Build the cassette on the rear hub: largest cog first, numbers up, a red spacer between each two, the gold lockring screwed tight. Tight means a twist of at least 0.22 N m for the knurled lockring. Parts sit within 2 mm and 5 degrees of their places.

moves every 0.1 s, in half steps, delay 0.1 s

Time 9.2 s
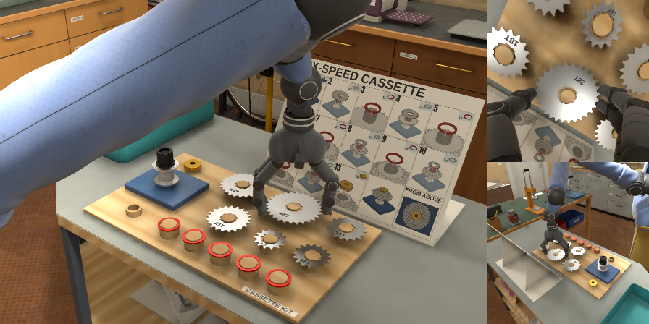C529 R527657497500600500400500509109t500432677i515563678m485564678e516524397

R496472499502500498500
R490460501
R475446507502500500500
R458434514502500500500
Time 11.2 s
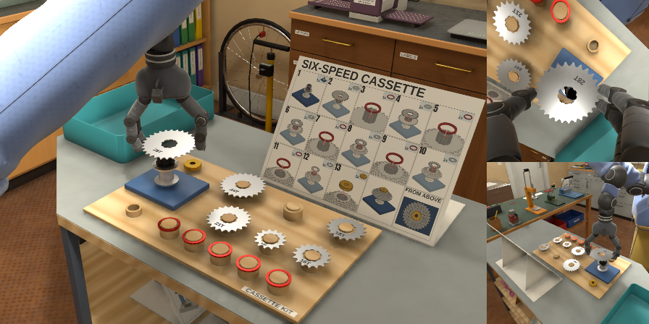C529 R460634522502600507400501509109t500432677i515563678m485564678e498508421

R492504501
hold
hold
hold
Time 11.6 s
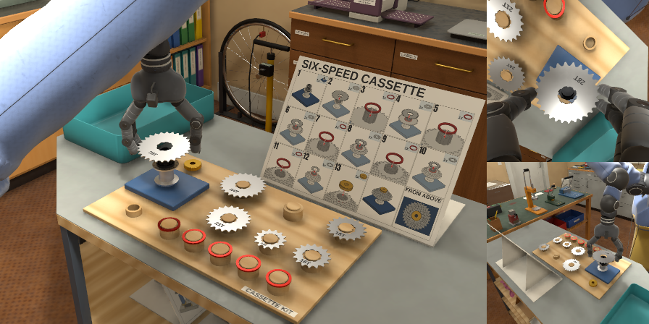C529 R458636523501600508400501509109t500432677i515563678m485564678e498509423

hold
R496496497
R497496495
hold
hold
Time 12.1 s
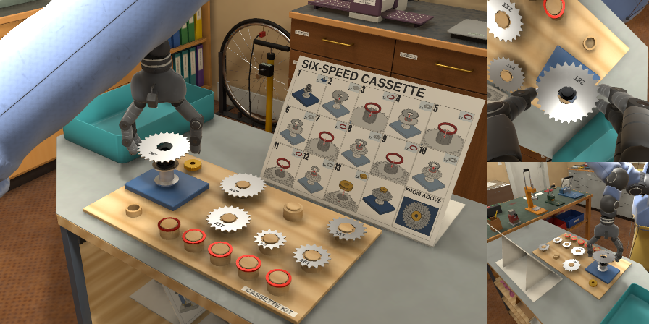C529 R458636523501600508400500509109t500432677i515563678m485564678e499509423

hold
R496500499498500500500
R494502499496498499500
hold
R496498497
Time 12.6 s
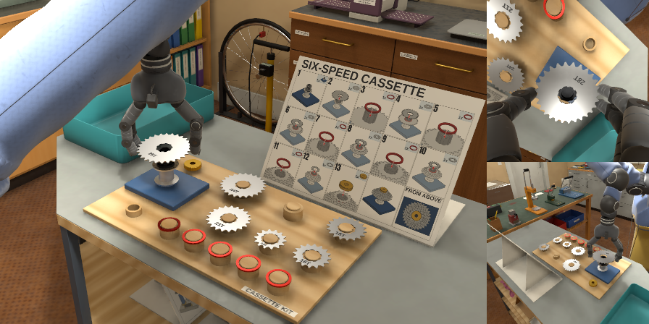C529 R458637523501600507400501508109t500432677i515563678m485564678e498509424

hold
R498496498
hold
R498498500
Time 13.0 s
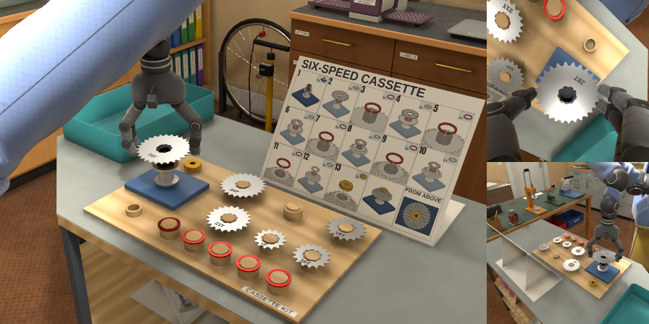C529 R458637523501600506400501508109t500432677i515563678m485564678e498509424

R498500500502502500500
R498502498
R498502498
R498500500
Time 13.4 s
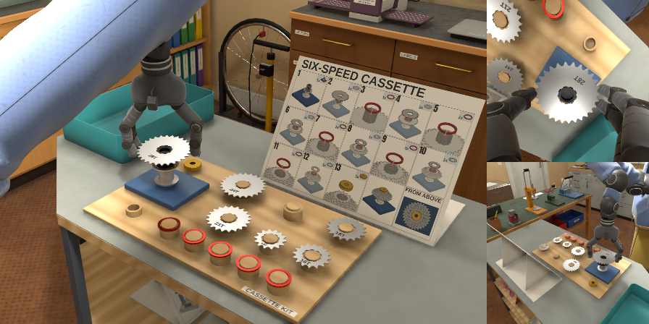C529 R458638523501600507400500509109t500432677i515563678m485564678e498510424

R498498502
R498498502494498499500e497510520
R498498502488500500500e496514532
R496498501488500500500e500518528
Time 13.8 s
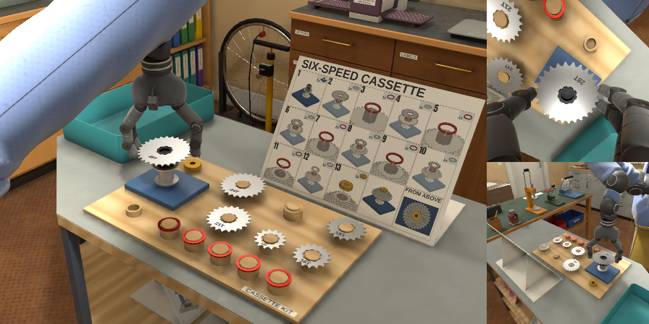C529 R458638523501600504400501508109t500432677i515563678m485564678e498510425

R496500497
R498498498498500500500e507514507
hold
hold
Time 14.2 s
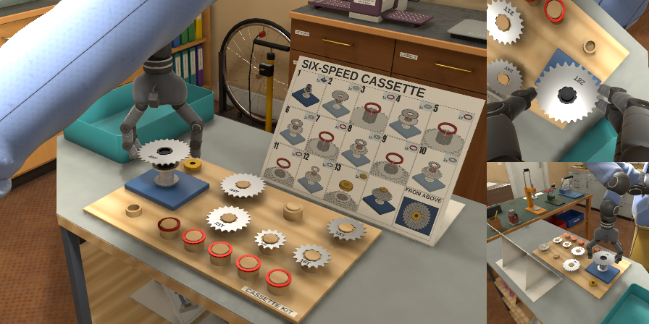C529 R458639523500600500400501508109t500432677i515563678m485564678e498513429

hold
R496498497
R496500497
R498508498
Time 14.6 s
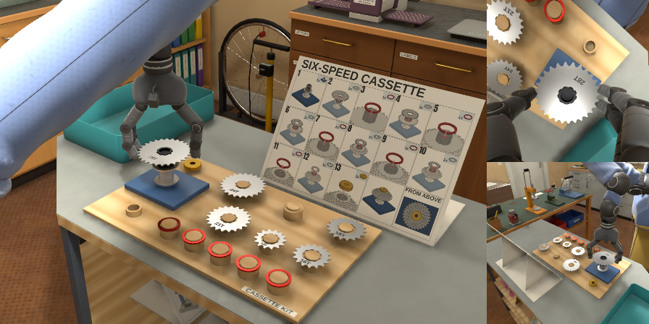C529 R458639523501600500400501508109t500432677i515563678m485564678e498513429

R498516498
R498518498
R498514498
R496510497
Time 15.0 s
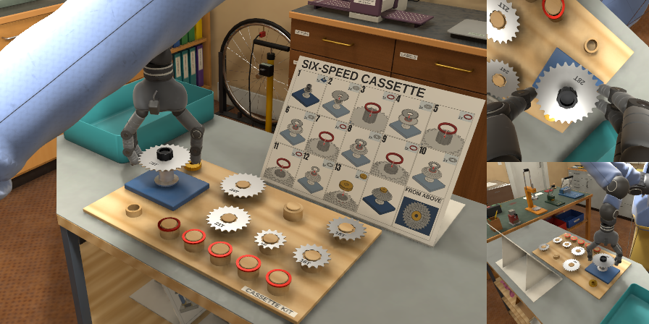C529 R458643523501600500400501508109t500432677i515563678m485564678e499515430

R496506497t500506501i500496500m500496500
Rt500502500i500499500m500499500
R498498498t500499500i500501500m500501500
Rt500498500i500502500m500502500
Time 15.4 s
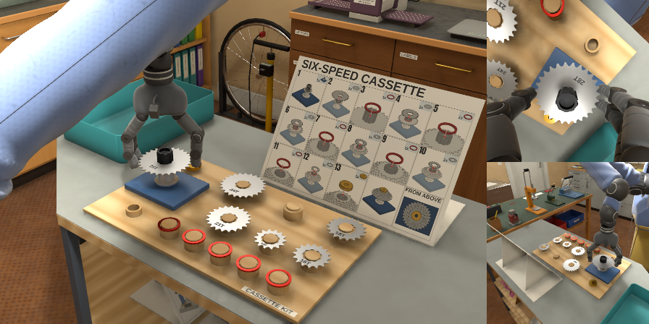C529 R458645523501600500400501508110t500431677i515564678m485564678e499516431

Rt500497500i500503500m500503500
Rt500496500i500505500m500504500
Rt500497500i500505500m500505500
Rt500499500i500504500
hold
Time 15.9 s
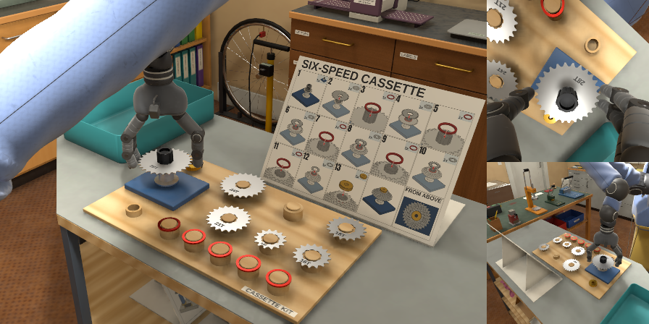C529 R458645523501600500400501508120t500427677i515569678m485570678e499516431

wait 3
R499486496500494500500
R500474486500488500500t500507500i500496500m500495500
R503464462502480500500t500514500i500489500m500488500
R507462436500476500500i500488500m500488500
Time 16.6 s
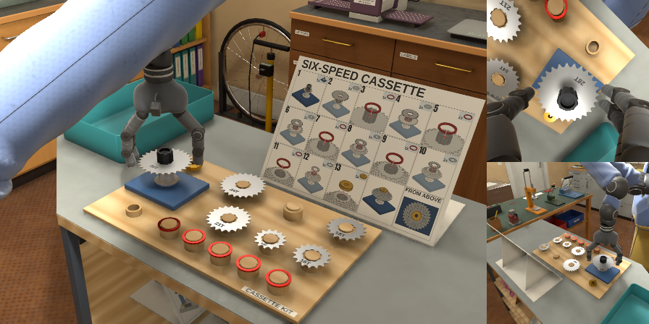C529 R458642522500600500400501504119t500429677i515570678m485570678e499514429

R510474411500474500500i500489500m500488500e537506420
R512492397500474500500t500503500i500488500m500488500
R515512391498474500500t500503500i500488500m500488499
R515526395498474500500t500506500i500488495m500488493
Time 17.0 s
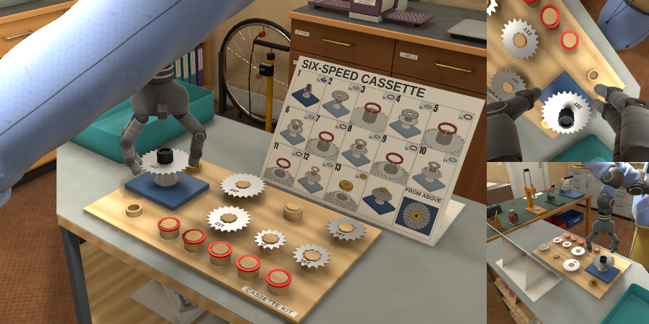C529 R461638505500600501401501485091t500441677i515555678m485554678e507514411

R510542411498474500500t500508500i500488489m500488488
R508550426498474500500t500509499i500487483m500488484e537550455
R505552448496474499500t500511492i500496493m500496493
R502548468498476500500t500512487i500497493m500497494
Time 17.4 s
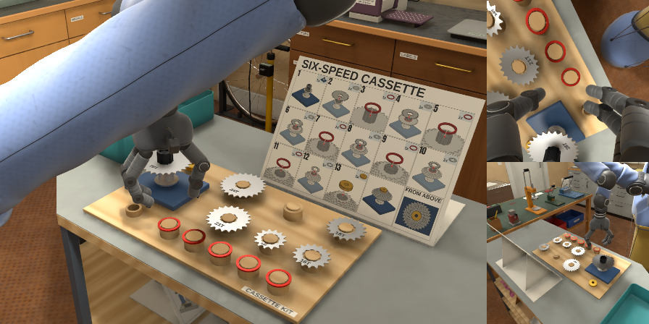C529 R464646486500600501406501466066t500449676i515537667m485537666e515522397

R498536486498480500500t500512484
R497520494500486500500t500507497i500498497m500498497
R498508498t500498502
Rt500499498
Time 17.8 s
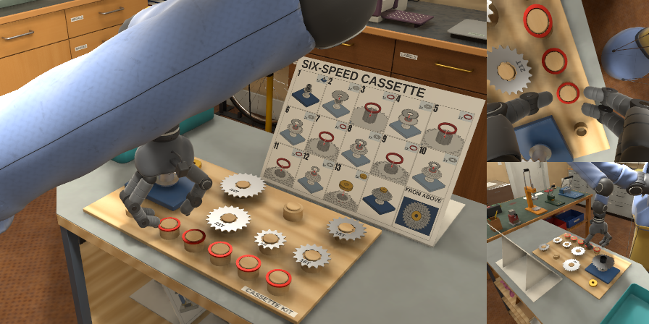C529 R465655481500600500412500452047t500464662i515534661m485534660e517526397

Rt500501497i500499499
Rt500502499i500497499m500498500
R496498499t500501498i500500499m500501501
R496508499i500501500
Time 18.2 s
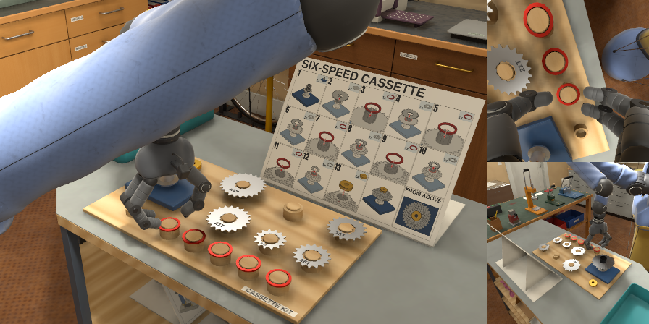C529 R465655481500600500412500452047t500464662i515533660m485533659e517527396

R496518497t500500497
R498518498
R498512500500500500500t500500499
hold
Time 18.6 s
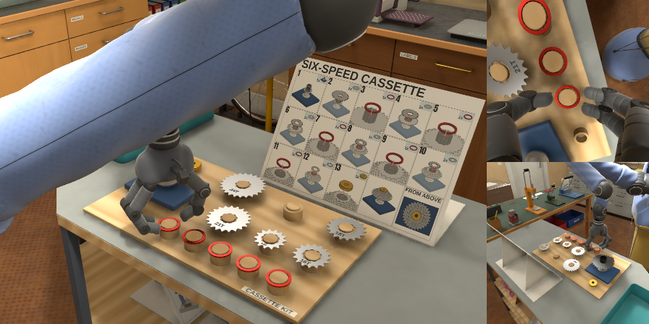C529 R465659481500600500412500452047t500464659i515534660m485534660e518528398

hold
Rt500503500i500496500m500495500
Rt500511500i500489500m500489500
R498498498
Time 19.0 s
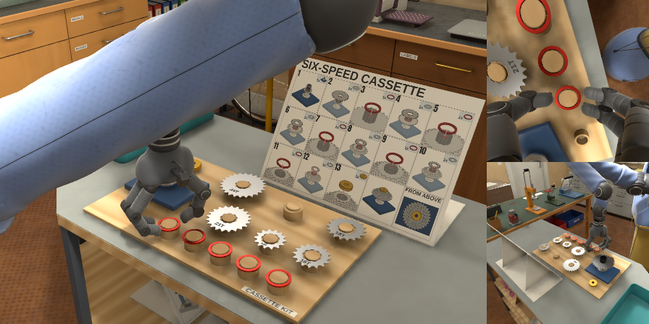C529 R465659481500600500412500452046t500465658i515533660m485533660e518528398

Rt500505500i500495500m500495500
Rt500499499i500500499m500499499
Rt500501498i500499499m500497498
hold
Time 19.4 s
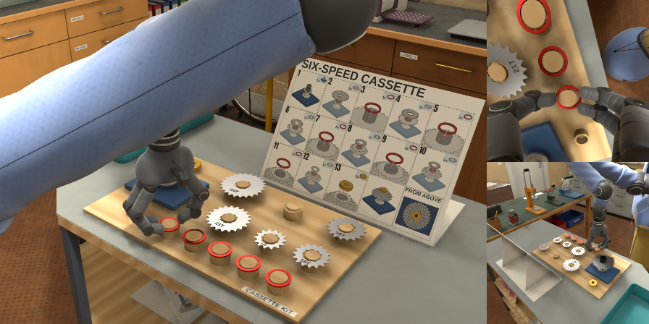C529 R465659481500600500412500452034t500471659i515527660m485527661e518528398

Rt500503499i500498500
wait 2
R496494499
R496486499
R498472500502500500500
